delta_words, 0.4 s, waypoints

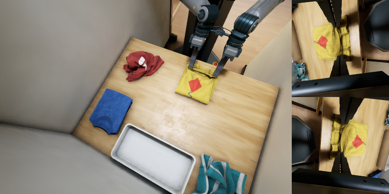R 158 774 446, -19 87 -46, -42 -49 -76, 3. L 279 774 384, -26 87 -42, 37 50 79, 2. Camera 812, -12 94 33, 99 12 0

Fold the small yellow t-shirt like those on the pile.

R down 2 tipaway 0 close 1 L down 2 tipaway 0 close 1
